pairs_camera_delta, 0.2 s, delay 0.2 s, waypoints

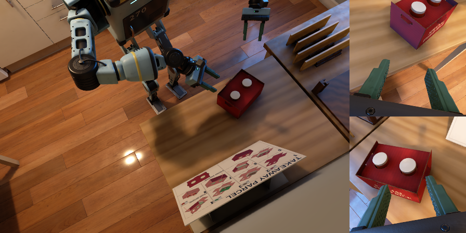R 161 -135 989, 82 39 42, -25 90 -35, 54. L 343 -347 1089, -4 95 30, -98 -10 17, 54. Base. Camera 1038, -11 -39 -91

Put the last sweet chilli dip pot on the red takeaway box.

R: position x=-7 y=-3 z=-1 rotation rx=+0.2 ry=-0.2 rz=+0.5 | L: position x=+0 y=+0 z=+1 rotation rx=+0.1 ry=-0.5 rz=+0.3 | base forward=+1 left=+0 turn_left=+0.0
